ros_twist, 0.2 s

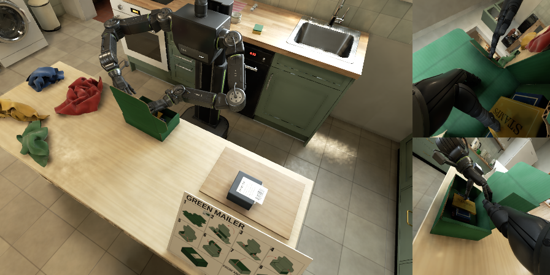R 511 -174 930, 7 12 -99, 46 88 14, 25, tips 46 87 62, 23 120 81, 6 129 86, -15 122 82, -34 105 70. L 544 -14 902, 55 -28 -79, -71 36 -61, 81, tips 13 10 103, 18 -89 104, 3 -89 106, -11 -91 102, -24 -88 86. Base. Camera 1072 589 1769, -53 -26 -81, -50 87 5

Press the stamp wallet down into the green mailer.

right_twist: {linear: {x: -0.081, y: -0.097, z: 0.032}, angular: {x: 0.01, y: -0.01, z: 0.08}}
right_gripper: {position: 0.025}
right_thumb: {thumb_x: 0.000, thumb_y: 0.000, thumb_z: 0.000}
right_index: {index_x: 0.000, index_y: 0.000, index_z: 0.000}
right_middle: {middle_x: 0.000, middle_y: 0.000, middle_z: 0.000}
right_ring: {ring_x: 0.000, ring_y: 0.000, ring_z: 0.000}
right_little: {little_x: 0.000, little_y: 0.000, little_z: 0.000}
left_twist: {linear: {x: 0.000, y: 0.000, z: 0.000}, angular: {x: 0.00, y: 0.00, z: 0.00}}
left_gripper: {position: 0.081}
left_thumb: {thumb_x: 0.000, thumb_y: 0.000, thumb_z: 0.000}
left_index: {index_x: 0.000, index_y: 0.000, index_z: 0.000}
left_middle: {middle_x: 0.000, middle_y: 0.000, middle_z: 0.000}
left_ring: {ring_x: 0.000, ring_y: 0.000, ring_z: 0.000}
left_little: {little_x: 0.000, little_y: 0.000, little_z: 0.000}
cmd_vel: {linear: {x: 0.000, y: 0.000}, angular: {z: 0.00}}
